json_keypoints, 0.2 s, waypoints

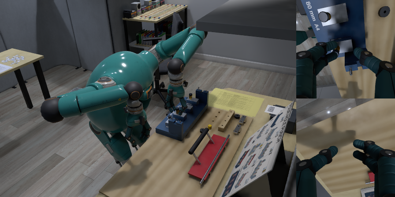R 349 -345 144, -1 0 -100, 30 95 -1, 28, tips 0 -23 145, 12 22 146, -12 21 146. L 382 -69 134, 0 0 -100, 97 -23 0, 30, tips 0 24 145, 12 -23 147, -12 -23 146. Base. Camera 886 -1003 852, -50 70 -52, 84 54 -7
{"right": {"points": [349.8, -344.0, 263.9, 341.8, -367.4, 144.1, 356.2, -321.8, 143.8], "thumb": [0.0, -23.3, 145.4], "index": [11.5, 21.7, 146.2], "middle": [-11.5, 21.4, 146.2]}, "left": {"points": [381.8, -69.2, 254.4, 406.2, -75.1, 134.4, 358.0, -63.5, 134.3], "thumb": [0.0, 23.8, 145.4], "index": [11.5, -23.1, 146.6], "middle": [-11.5, -22.8, 146.4]}, "base": [0.0, 0.0, 0.000]}

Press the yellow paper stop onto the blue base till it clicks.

{"right": {"points": [349.5, -343.7, 263.9, 342.0, -367.7, 144.1, 356.5, -321.5, 143.7], "thumb": [0.0, -23.4, 145.4], "index": [11.5, 21.8, 146.1], "middle": [-11.5, 21.5, 146.2]}, "left": {"points": [457.5, -20.0, 214.4, 482.5, -19.3, 94.3, 432.5, -21.1, 94.4], "thumb": [0.0, 23.2, 145.6], "index": [11.5, -23.6, 146.5], "middle": [-11.5, -22.9, 146.3]}, "base": [-0.6, -0.2, 0.000]}
